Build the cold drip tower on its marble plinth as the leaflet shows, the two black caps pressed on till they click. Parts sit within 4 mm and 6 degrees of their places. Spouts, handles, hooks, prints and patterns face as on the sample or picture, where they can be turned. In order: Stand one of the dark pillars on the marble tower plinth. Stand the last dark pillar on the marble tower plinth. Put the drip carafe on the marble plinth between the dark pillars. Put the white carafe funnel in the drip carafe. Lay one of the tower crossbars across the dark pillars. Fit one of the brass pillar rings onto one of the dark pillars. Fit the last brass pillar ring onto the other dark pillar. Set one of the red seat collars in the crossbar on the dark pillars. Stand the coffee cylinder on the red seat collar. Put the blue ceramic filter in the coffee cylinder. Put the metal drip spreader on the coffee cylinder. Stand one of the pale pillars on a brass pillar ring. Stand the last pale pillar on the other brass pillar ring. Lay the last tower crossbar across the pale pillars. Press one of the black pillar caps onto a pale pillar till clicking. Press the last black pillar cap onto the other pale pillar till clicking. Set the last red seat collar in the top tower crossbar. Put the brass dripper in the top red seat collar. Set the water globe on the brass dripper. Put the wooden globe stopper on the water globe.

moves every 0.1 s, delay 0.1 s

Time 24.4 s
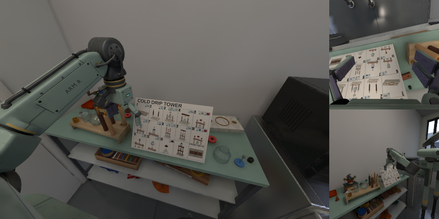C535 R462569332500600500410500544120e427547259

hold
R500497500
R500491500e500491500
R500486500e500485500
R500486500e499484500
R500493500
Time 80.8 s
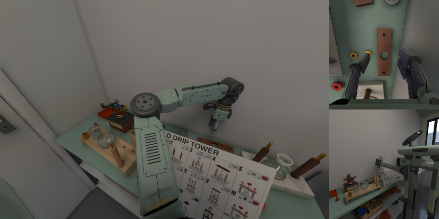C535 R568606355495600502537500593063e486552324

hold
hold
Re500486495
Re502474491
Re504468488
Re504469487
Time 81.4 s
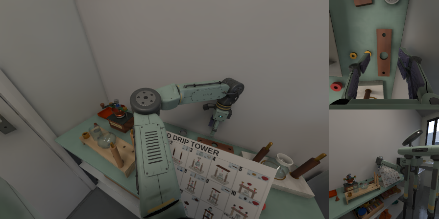C535 R568606355495600502537500593063e487547322

Re506471487
Re506477489
hold
hold
hold
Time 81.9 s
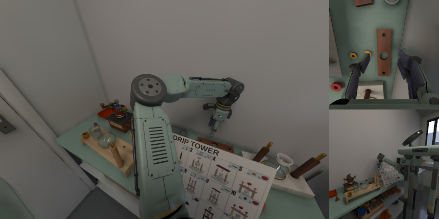C535 R568606355495600502537500593063e490535317

R500508500e497510505
R500518500e495521510
R500528500e494533515
R500533500500501500500e492541516
R500535500e493540514
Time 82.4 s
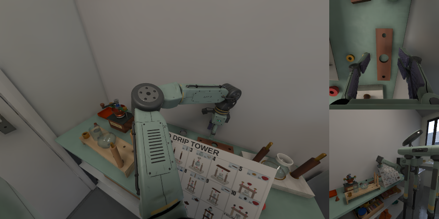C535 R568614355495600502537500593063e488543320

R500536500e495530509
R500532500e499518505
R500529499e501513504
R501522499e500510503
R500516500e500507502
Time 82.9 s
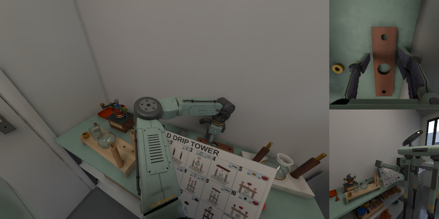C535 R568631355495600502538500593063e486557325

R500508500
hold
hold
R500500501500500500477
hold
R500500500
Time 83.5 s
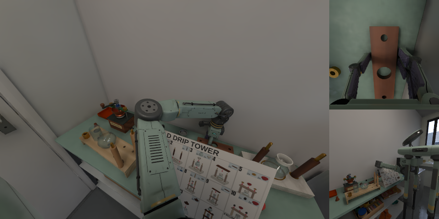C535 R568634355495600502538500593063e487559326

hold
hold
hold
hold
hold
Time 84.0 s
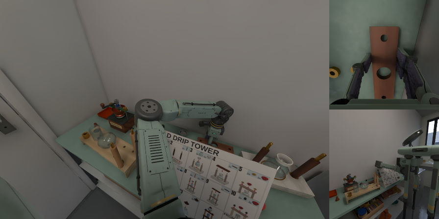C535 R568634355495600502538500593053e487559326

R500491500
R500482500500499499500
R500470499
R501461498e499480494
R503453495e504475493
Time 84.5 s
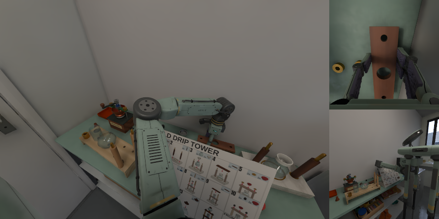C535 R568629355496600502537500593053e486556325

R508448491e506483496
R512448488500500501500e510490499
R516449486e515487499
R520451484500499501500e520481497
R523453482e523477495
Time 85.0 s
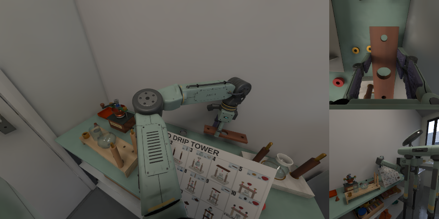C535 R573601350495600502537500593053e490547323

R526458480500498501500e527477494
R531461478e531482495
R537467476e538494501
R540473474500499500500e541498501
R542481472500498500500e542495497
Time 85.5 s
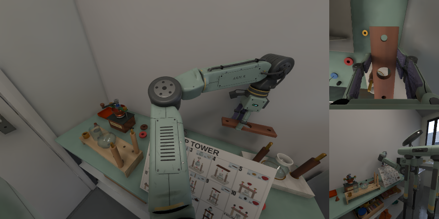C535 R588579340494600502535500594053e505538321

R543486469e541492493
R544493468500499499500e540494493
R543500468500499499500e538498493
R540510471500499498500e533503494
R533516475500499498500e526507496
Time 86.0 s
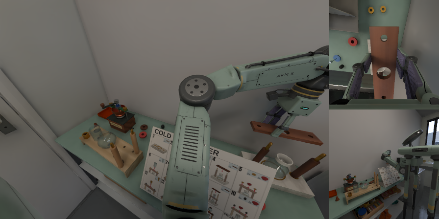C535 R610574324494600502532500595053e527536318

R522518483e517508499
R513515490499499499500e509506501
R505509497
R501503500
R500500500
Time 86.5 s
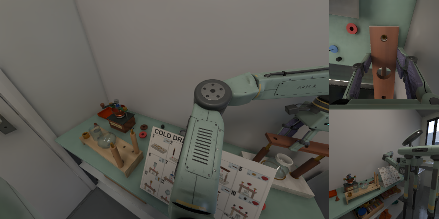C535 R621581316495600501531500595053e536538317

hold
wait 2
R500502500
R500505500501501501500
R500507500
R500508499
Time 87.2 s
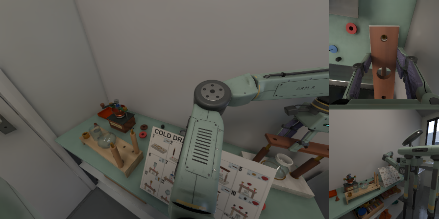C535 R621582316495600502531500595053e536539317

R500511499
R500515500
R500519501
R500521501e497507504
R500517500
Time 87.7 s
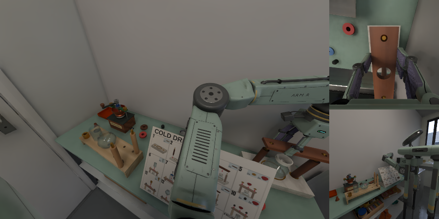C535 R621588315494600502532500595053e536542319

R500512499
R500506500
hold
R500500500
hold
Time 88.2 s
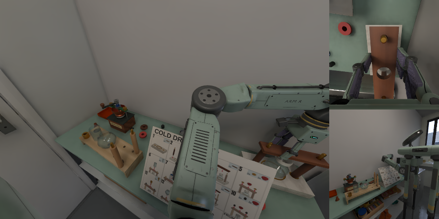C535 R621595316494600502532500595053e535544320

hold
hold
R500500500500500500517
hold
hold
hold
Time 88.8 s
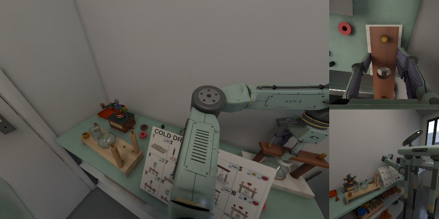C535 R621595315495600502532500595059e535544320

hold
hold
R500496500
R500488500
R500484500
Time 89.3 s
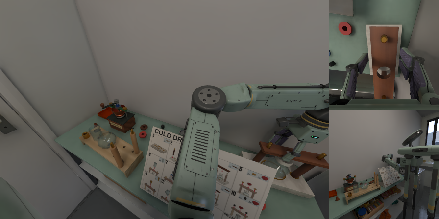C535 R621594315495600502532500595070e535544320

R500485500
R496489501500499500500
R488491505500498501500e490492499
R476492509500496501467e478492502
R464495513500494501500e466493505
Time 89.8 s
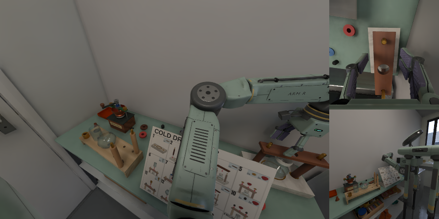C535 R619587316494600502530500595070e533541319

R455501514500492501500e457496507
R451507512500491501500e452498506
R450513508500491501500e452503505
R450518504500491502500e453518509
R450522502499491502500
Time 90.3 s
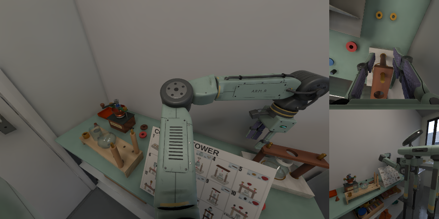C535 R594590322493600502515499599038e511539322

R452523500499491501500
R454524499500491501500
R459524499500492501500
R469522500499494501500e470509495
R479518500499496501500e478507496
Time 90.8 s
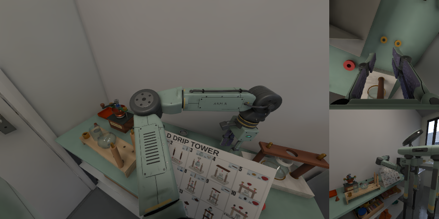C535 R571602322491600500500500600037e488548323

R489511500500498500500e489505498
R496505500500499500500e496502499
hold
hold
hold
Re500491497
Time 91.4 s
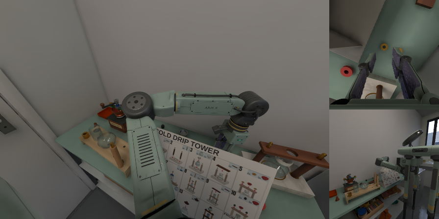C535 R566606322491600500497500600037e481550322

Re500480492
Re501472488
Re501469486
Re503468485
Re503475487
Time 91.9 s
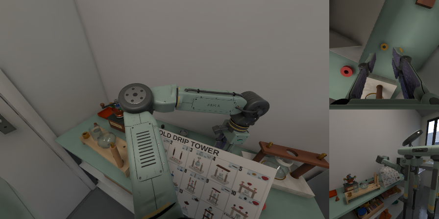C535 R566606322491600500497500600037e482540317

hold
hold
hold
R500508500e499510506
R500517500e498524513
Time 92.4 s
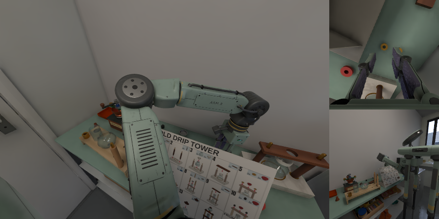C535 R566606322491600500497500600037e482534314

R500527501e498537518
R500532501e498544519
R500535500e499544517
R500535500
R500532500
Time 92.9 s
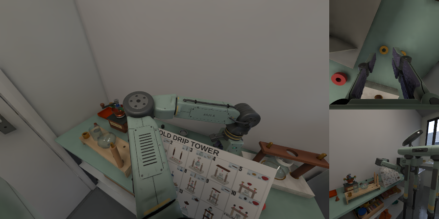C535 R566618322491600499497500600037e481552322

R500527500
R500521500
R500514500
R500508500
R500503500
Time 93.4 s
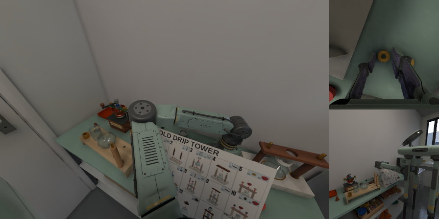C535 R566633322491600500497500600037e482560325

hold
R500500500500500500477
hold
hold
hold
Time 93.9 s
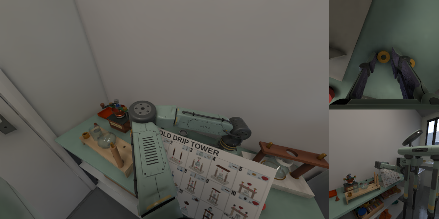C535 R566634323491600500497500600030e482560325

hold
hold
R500498500
R500492500
R500483500e500489497
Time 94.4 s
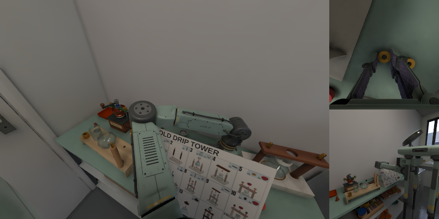C535 R566634322491600500497500600026e482560325

R502472500e501483496
R506463499e504481496
R513457497500501500500e512479497
R521454495
R528453493500501500500
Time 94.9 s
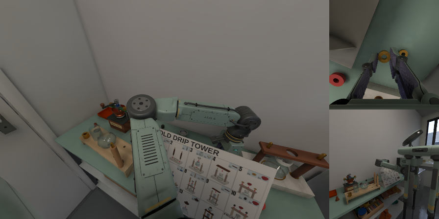C535 R569618322492600500497500600026e484552323

R532456492500502500500
R534458493e535480499
R534459493500502500500e536479496
R536459492e538480495
R537463492500502500500e540492498
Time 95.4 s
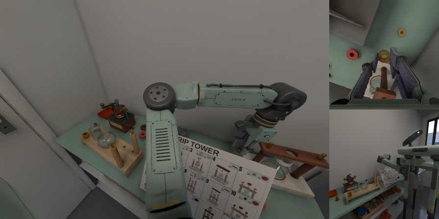C535 R585595318491600500500500600026e501542322

R541465492500502499500e546500500
R543472491500502500500e547499496
R548479491500502500500e551495491
R551488490501503500500e552496487
R552496491e551501486
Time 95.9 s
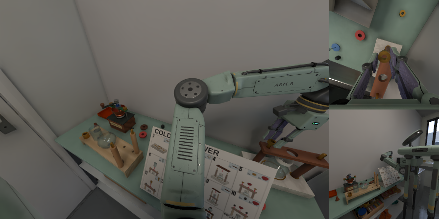C535 R607578314491600500504501600026e525539320

R553501491501502499500e551504484
R553505491500503499500e552507481
R553506491501503499500e551509477
R551507492501502500500e550509472
R544507493501502500500e543508472
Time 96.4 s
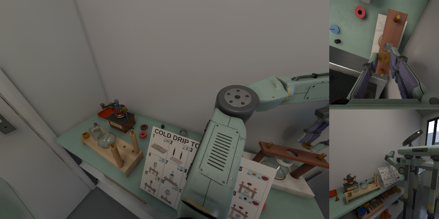C535 R632578309491600500508501600026e553541310

R533507495
R521507498501501499500
R511505500
hold
hold
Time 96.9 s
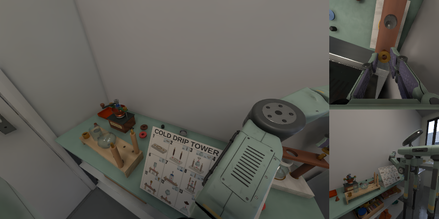C535 R650581306491600501511500599026e569545300

hold
R499503500
R500506500
R500509500
R500510500
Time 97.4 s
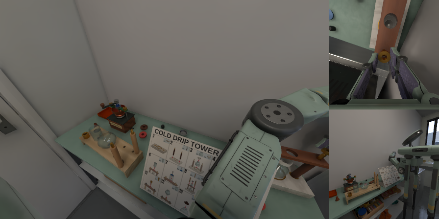C535 R650582306491600501511500599026e568545300

R500514500
R500517500
R500517500
R500513500
R500507500
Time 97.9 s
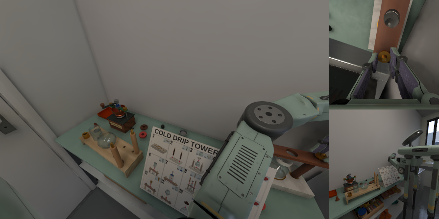C535 R650590306491600501511500599026e567549303

hold
hold
R500500500500500500518
hold
hold
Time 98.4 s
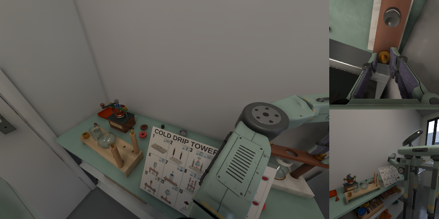C535 R650591306491600501511500599027e567550304

hold
hold
hold
R500499500
R500492500e500493496
R500485500
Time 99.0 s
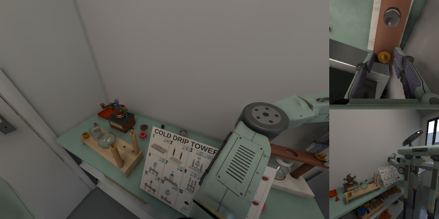C535 R650591306491600501511500599044e567550304

R497481500
R491482502500501500500
R479488506500503501500
R466494510500506501500
R456499514500507502500e458492527
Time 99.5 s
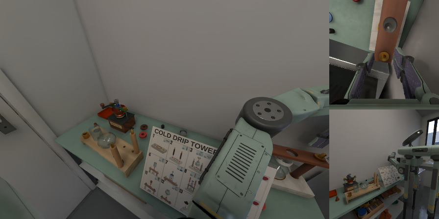C535 R646583307491600501513500599044e564545304

R452502517500507502520e454493526
R450505519500508502500e452496524
R451507521500508502500e453500521
R450508523500508503500e454501518
R452507522500508503500e455502515
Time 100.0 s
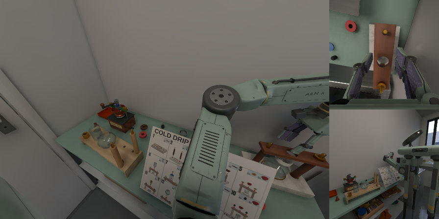C535 R621585316489599504526499596055e540542318

R451508522500507502500e454504513
R451510521500507502500e453505511
R451513520500507502500e454506508
R453515519500507502500e455508506
R454519518500507502500e456511504
